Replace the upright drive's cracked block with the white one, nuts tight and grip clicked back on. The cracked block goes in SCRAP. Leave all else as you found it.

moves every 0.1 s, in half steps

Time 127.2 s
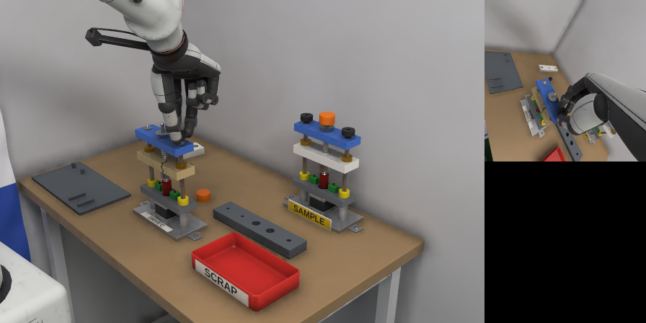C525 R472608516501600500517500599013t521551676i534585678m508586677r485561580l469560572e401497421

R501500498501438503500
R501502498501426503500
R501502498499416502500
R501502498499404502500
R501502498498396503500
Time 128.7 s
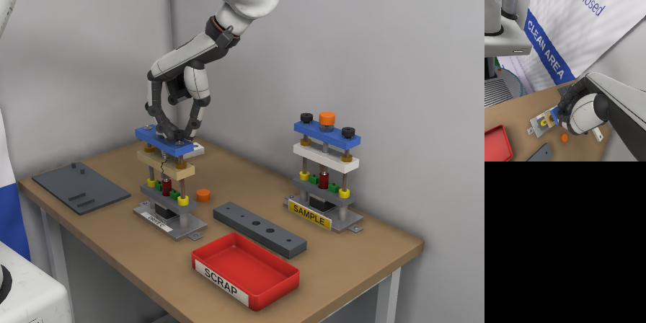C525 R473608516500600500404500527014t520550676i534585678m508586677r485561579l469560572e433509449

hold
R497500496
hold
Rt501516495i498491497m500492497
R499500497t501519493i497489496m500491496
Rt502521493i497488496m500490496
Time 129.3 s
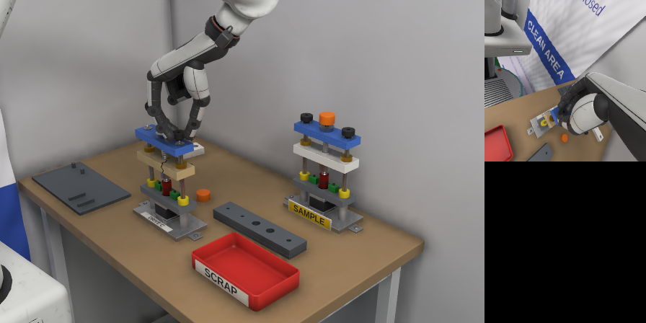C525 R472608516500600500404500527014t520550676i534585677m508586677r485561579l469560572e433509448

R499496497
R499488497
R499478497t501516495i498490497m500492497
R499470497t501513496i498491497m501493497
R499472497
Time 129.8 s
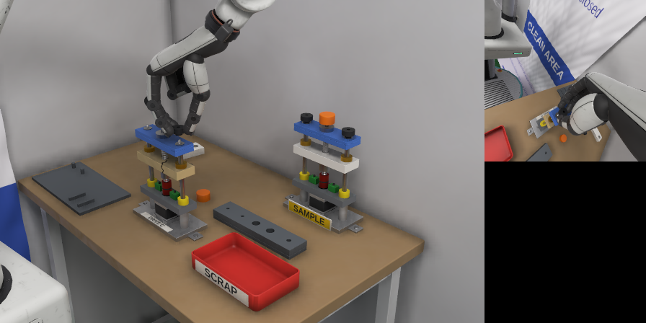C525 R473605516500600500404500527014t521550676i534585678m508586677r485561579l469560572e432508448

R498484499
hold
hold
hold
R495482497500514500500
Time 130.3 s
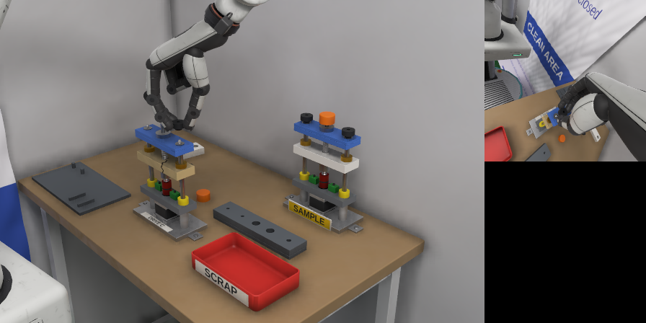C525 R472603516500600500404500527014t521550676i534585678m509586677r485561579l469560572e432508447

R490462497500532500500
R484436496500552500500t501515495
R480418496500568500500t501518494i498489496m499492497
R478408495501574498500t501520493i498488496m499491496
R475408495501578498500t501521493m499490496
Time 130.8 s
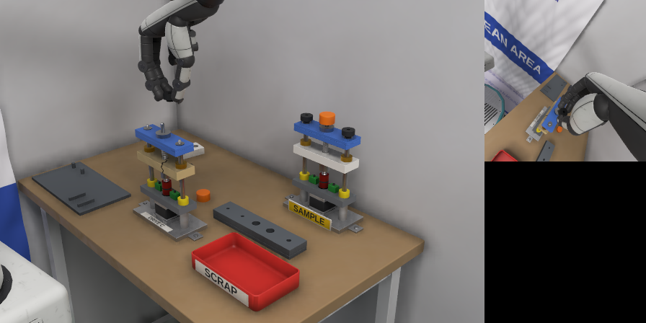C525 R468586515500600499429500570014t521550676i534585677m508586677r485561579l469560572e418500433

R471418495503576499500i497488496m500490496
R464430494503572499500
R456450494501566498500
R448470494501560498500
R446488495501554498500
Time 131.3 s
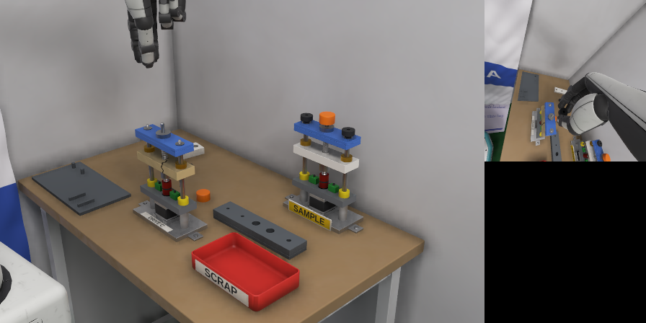C525 R458570514499600499486501599014t521550676i534585678m508586677r485561579l469560572e393497413

R448500494501550498500
R456510494501546498500
R463518496501544498500
R474526497501542498500
R483534497500540500500
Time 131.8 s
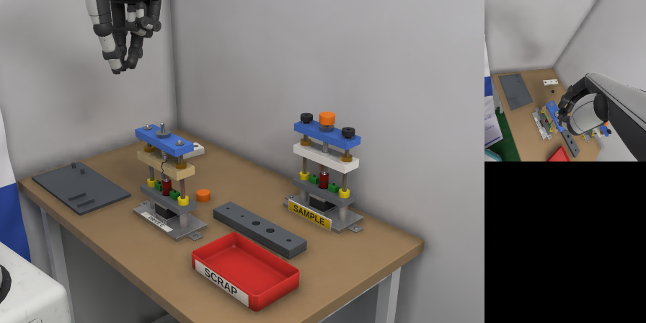C525 R447574513500600500530500595014t521550676i534585678m508586677r485561579l469560572e383501396

R489538499500538500500
R493542501500536500500
R494542499500536500500
R494544499500536500500
R494542499501536498500
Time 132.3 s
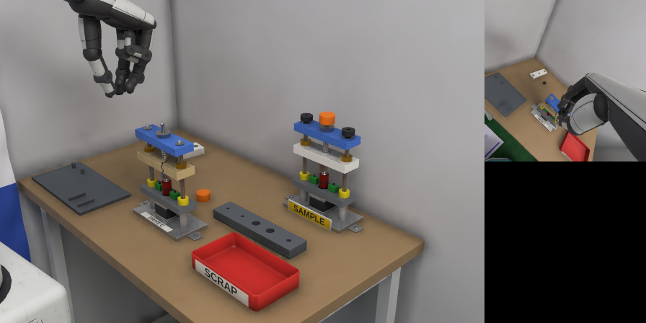C525 R445585513500600500561500579014t521550676i534585678m508586677r485561579l469560572e387502392

R497544498501538498500
R497548498500542500500
R494552499498546499500
R494560499498550499500
R492566498500556500500
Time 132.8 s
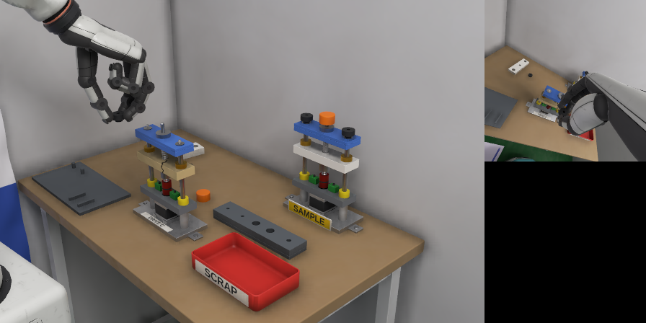C525 R443599513500600500588500548014t521550676i534585678m508586677r485561579l469560572e395499399

R492576498500564500500
R491582500498570499500
R491584500498570499500
R490584497499572502500
R490584497499572502500
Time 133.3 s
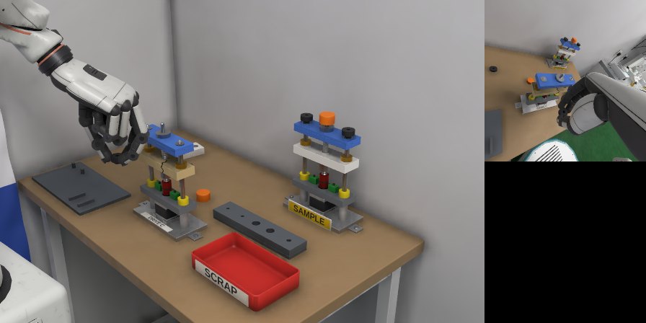C525 R441621513500600500599500487014t521550676i534585678m508586677r485561579l469560572e400497428

R492586498500572500500
R492588498500570500500
R491592495499568502500
R495592497499550502500
R497586498499528502500
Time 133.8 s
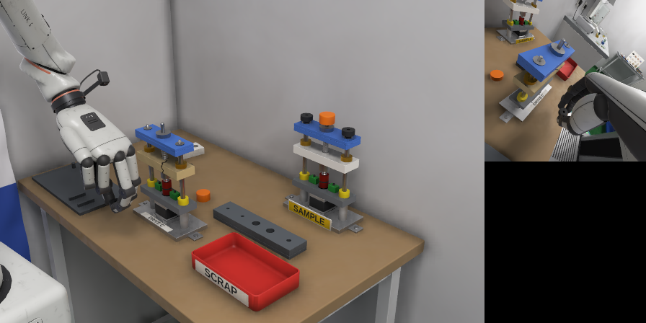C525 R438646513501600499573499432014t521550676i534585678m508586677r485561579l469560572e403507461

R499570497501512503500
R502550497
R500534496
R499522497
hold
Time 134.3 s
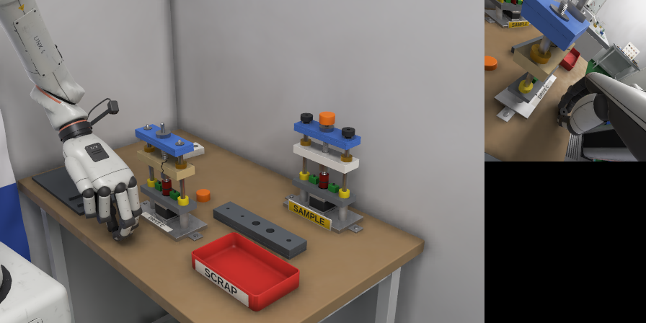C525 R438659513500600500569500428013t520551676i534585678m508586677r485561579l469560572e405513471

Rt501517494m500491496
Rt502520493i497487495m500490495
hold
Rt501515496i498490497m500492497
Rt500505498i500497499m500497499
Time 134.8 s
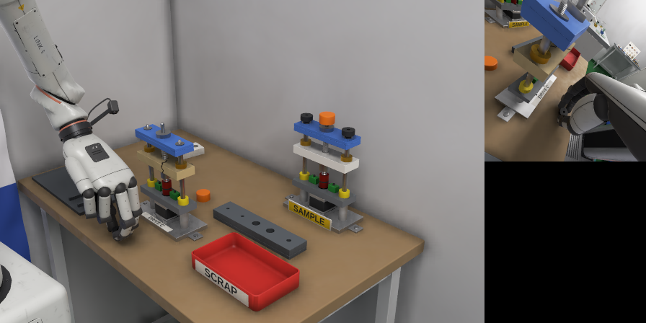C525 R438659513500600500569500428014t520551676i533585677m508586677r485561579l469560572e405513471

R501500498t500499500i500501500m500501500
Rt500499500i500501500m500501500
Rt500498500i500502500m500502500
Rt500498500i500503500m500502500
Rt500492500i500506500m500505500r500499502l500499502
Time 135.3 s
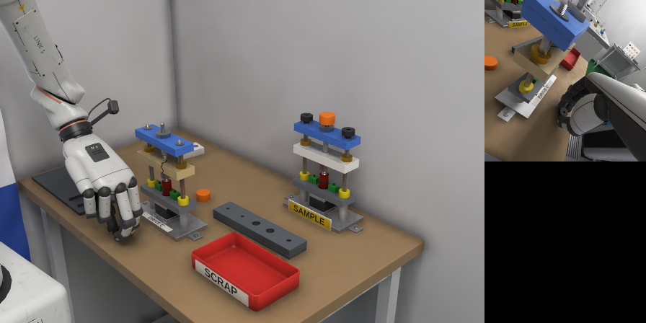C525 R438659513500600500569500428018t520549676i534587678m508589677r485561579l469560572e405513471

Rt501490500i500508500m500507500l500500504
Rt501489501i500508500r500497508l500498505
R499496497t501490501i500507500m501502500r500498505l502497508
R499478497t501486501i499511501m501506500r500498509l501498505
R501454498t501484500i500512500m500511500r500499507l501500504
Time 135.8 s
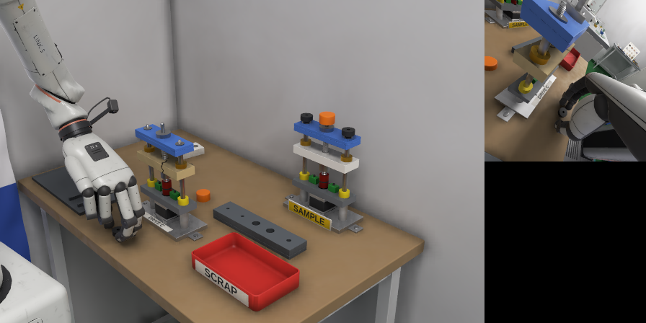C525 R438658513500600500570500428042t521534676i534599678m509596677r486558587l469556581e405512469

R501422498t500491500i500508500r500499506l500500502
R501398498t500498500i500503500r500500503l500500502
R501382498
R502374501r500500501l501499501
R506376501498492499500i500499500l501499501
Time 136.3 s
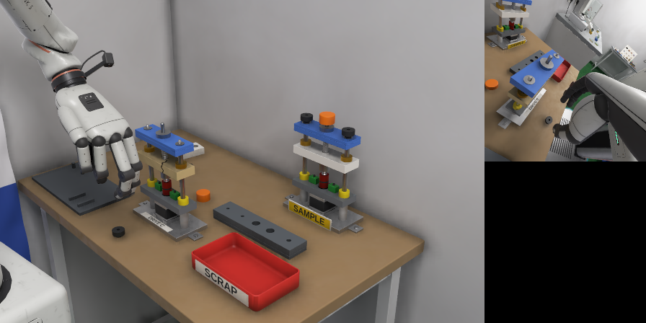C525 R438630513499600500570501428059t522526676i533607678m508607677r486557593l469557583e403503452

R511380504498478499500
R525392512498454499500l501499501
R539404520500430500500
R548428524500414500500
R553446525501410498500
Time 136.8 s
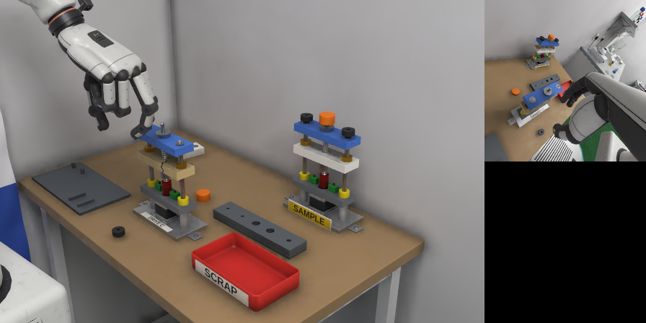C525 R446604517499600500595501470059t522526676i533606678m508607677r486557594l470555585e401497429

R552458526501408498500
R548466524501412498500
R545472523503418499500
R542478519505428498500
R535490515505442498500
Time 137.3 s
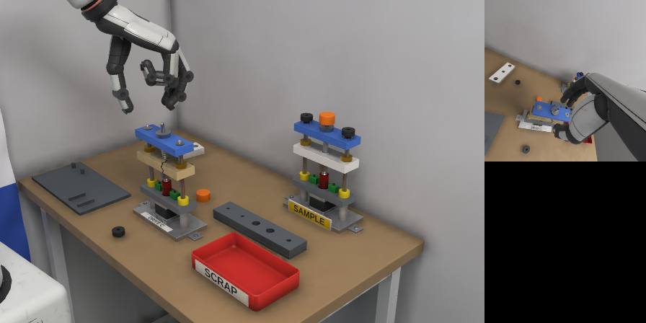C525 R458595524499600498589502546059t522526676i533606678m508607677r486557594l470555585e398497414

R526506510504458497500
R517524507504474497500
R510534503503486499500
R504524500503494499500
hold
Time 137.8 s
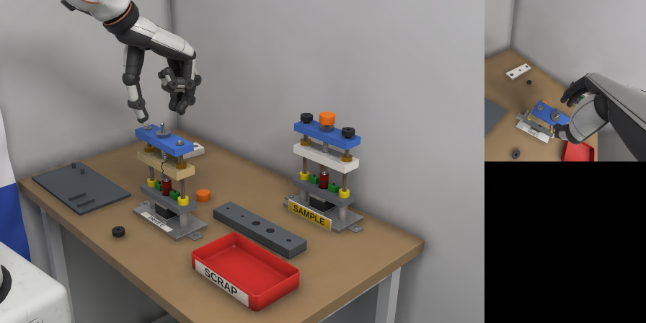C525 R462601526500600499575501566059t522526676i533606678m508607677r486557594l470555585e398497416

hold
R499500497
hold
R501508498
R500524500
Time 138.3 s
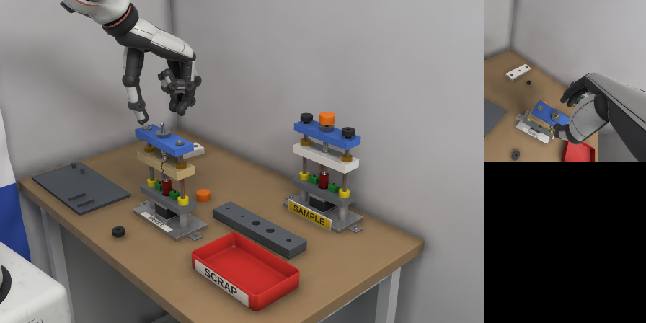C525 R462601526500600500575500566059t522526676i533606678m508607677r486557594l470555585e398497416

R500540500
R500552500
R501550498
R501536498
R499518497
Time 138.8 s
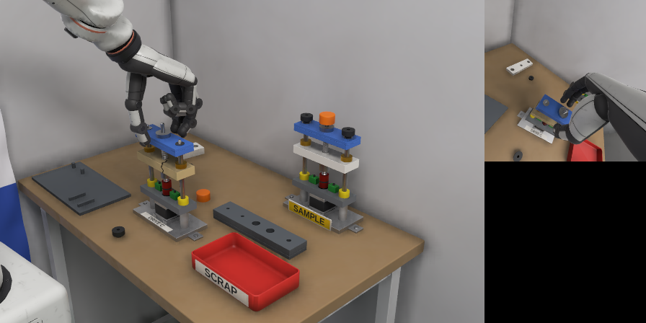C525 R463613526500600500575500566059t522526676i533606678m508607677r486557594l470555585e401497422

R499506497
hold
hold
Rt500505500i500496500m500496500
Rt500510500i500490500m500490500
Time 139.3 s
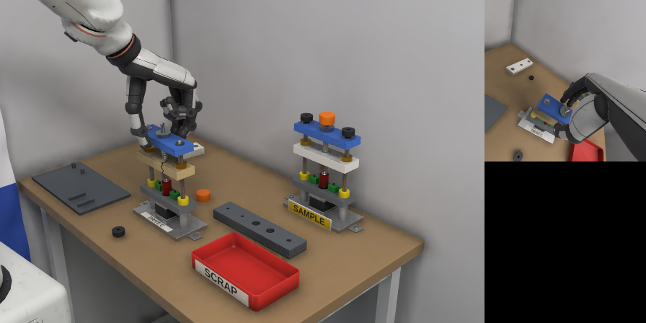C525 R462614526500600500575500566054t522529676i533604678m508605677r486557594l470555585e401497422

Rt499511500i500489500m500489500
Rt499501500i500498500m501498500
Rt500507498i500498499m500498499r500500498l500501499
Rt502526492i499489496m500490495r500500496l500501497
Rt505545484i498478494m499480492r500500496l501500496
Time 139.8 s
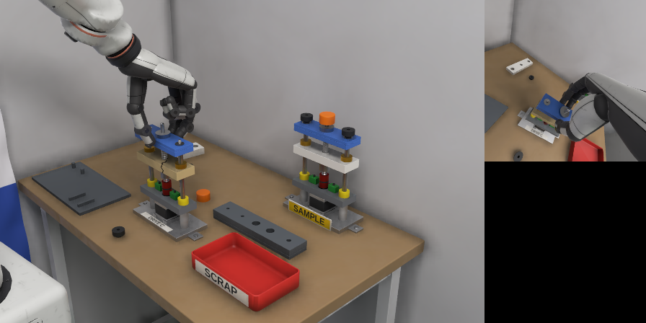C525 R462614526500600500575500566039t521538675i534598677m509598677r486557591l470556582e401497422

Rt505546482i497476493m499478491r500500496l501501496
Rt505547481i497474492m499476491r500500496l501501496
Rt505547481i497473492m499475491r500500496
Rr500501496l500501497
Rr500501496l500501497
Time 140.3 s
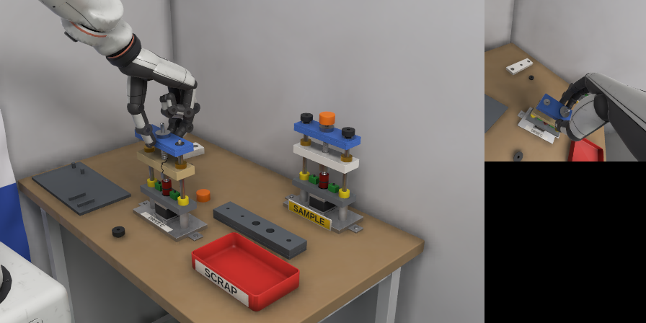C525 R462614526500600500575500566037t521538676i534597678m509597677r486557586l470557577e401497422

hold
Ri496475492r500501496l500501497
hold
hold
R501498498t506546481m499477491r499502498l500501498
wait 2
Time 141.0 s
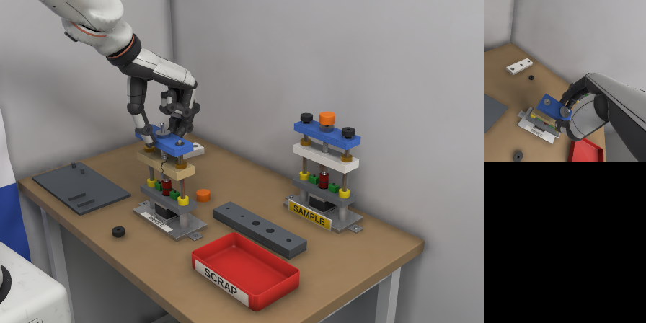C525 R462614526500600500575500566037t521538676i533597678m509597677r486560580l469559572e401497422

R500488500t505547481r500502499
R500476500
R500466500
R501462498
R501458498t505544483i497476493m499478492
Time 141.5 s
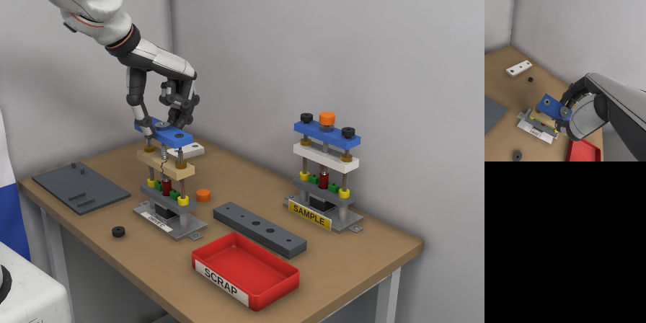C525 R463609526500600500575500566037t521538676i533597678m509597677r486561579l469560572e400497419

R501454498t505543483i497477493m499479492
R501456498t504542484
R501466498
Rt505543483i498477493
R500496500
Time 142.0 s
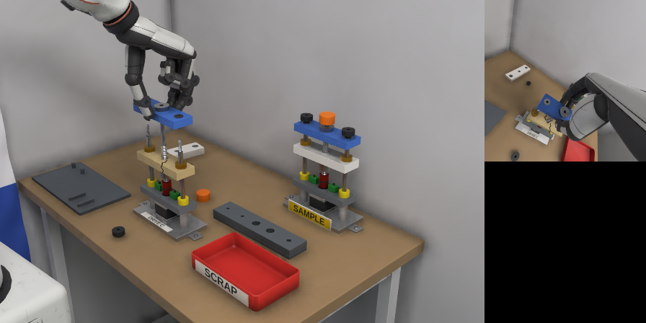C525 R463600526500600500575500566037t521538676i533597678m509597677r486561579l469560572e398497416

hold
hold
R496496511
R491492529
R483488552
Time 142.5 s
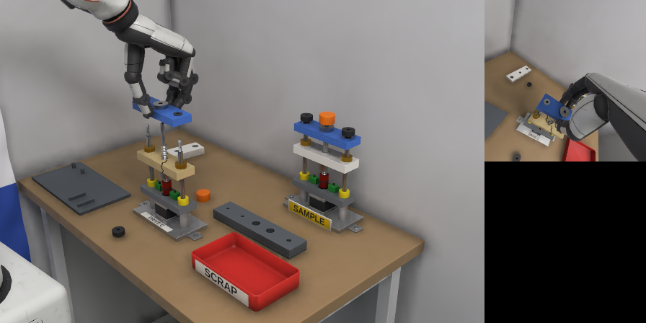C525 R462600529500600500575500566037t521538676i534597678m509597677r486561579l469560572e399497418

R477486570
R471488585
R469494593
R470512595
R471532589
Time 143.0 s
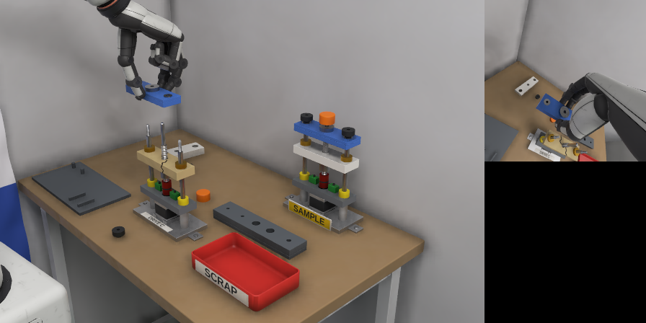C525 R454599553500600499575500566037t521538676i534597678m509597677r486561579l469560572e404498435

R476556576
R479572562
R485586544
R490594531504498500500
R492600523
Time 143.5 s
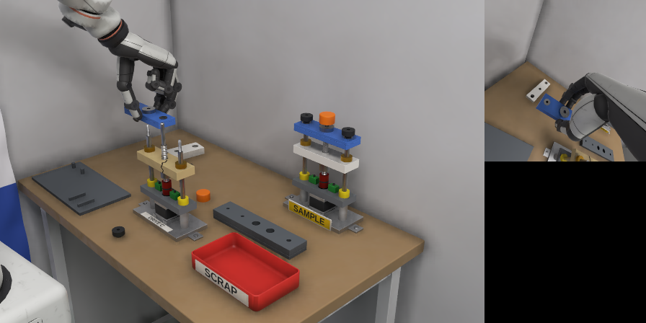C525 R449620569500600499575501566037t521538676i534597678m509597677r486561579l469560572e408505456

R494600519
R493600517
R494598515
R496588507
R498578499
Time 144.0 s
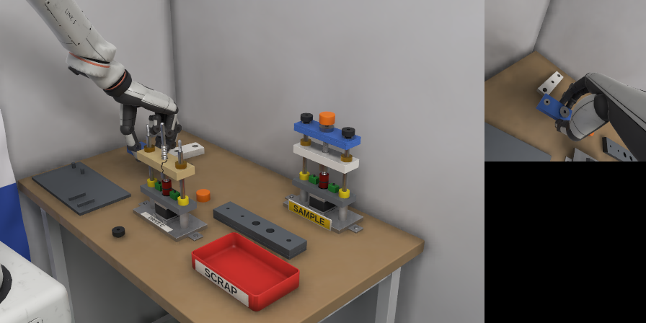C525 R447646575500600499575500566037t522538676i534597678m509597677r486561579l469560572e410515472

R499562497
R500546496
R502528497500500500500
R500520496
R501508498
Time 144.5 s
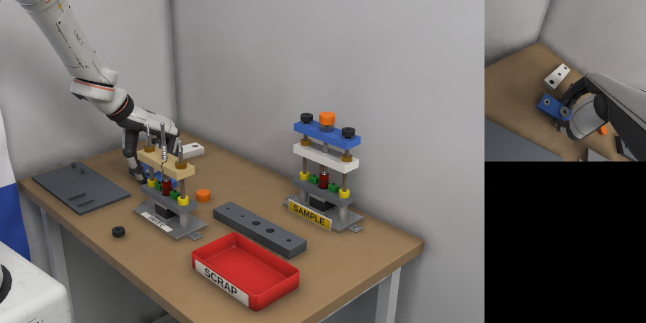C525 R447659575500600500575500566037t521538676i534597678m509597677r486561579l469560572e412520478

hold
hold
R500502496t502523494i498488497m499489496
R500498496t500501500i500500501m500499500
Rt500499500i500501500m500501500
Rt500499500i500501500m500501500
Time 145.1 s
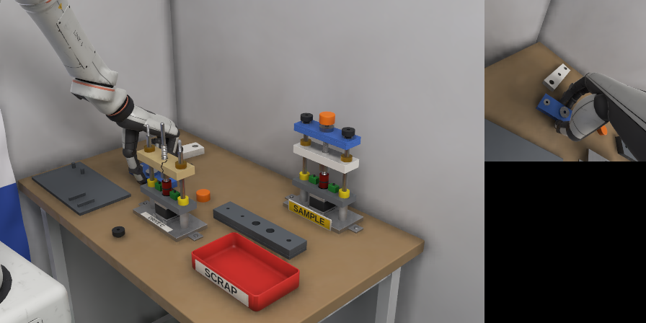C525 R448658575500600500575500566041t521536676i534599678m509599678r486561579l469560572e412520478

Rt500499499i500502499m500502499
Rt500498500i500502500m500502500
Rt500490500i500509500m500509500r500498505l501498505
Ri500509500l500498504
Rt500493500i500510500m500505500r500497510l501497508
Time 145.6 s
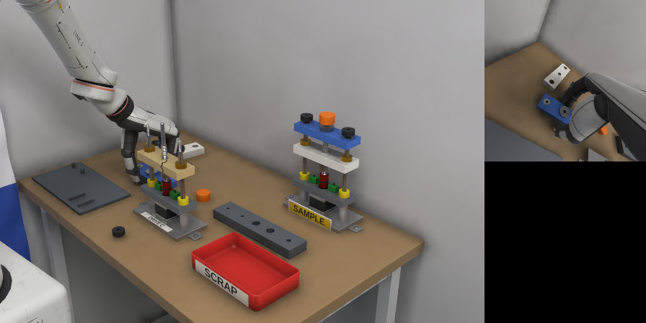C525 R448659575500600500575500566059t521527676i534607678m509607677r486559584l469558576e412520478

R499496497i500506500m500500501r500499506l500499505
R499478497i500502500r500500505l501500505
R500456500500498500500i500498500m500499500r500500503l501500502
R504428509500492500500t500501501i500495501r500500503l501500502
R508412518500484500500l500500502
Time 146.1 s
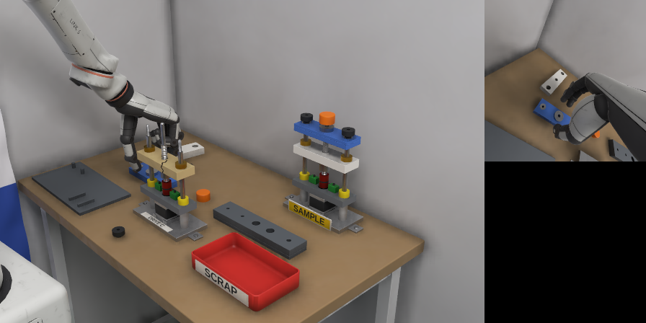C525 R448648576500600500572500569059t521526676i534608678m509606678r486558592l470556582e411517474

R511412526500474500500i500497500r500499502l500500502
R513428530500470500500l500499502
R512442532502470501500
R512448532502472501500r500500501l501499501
R513452526500474500500
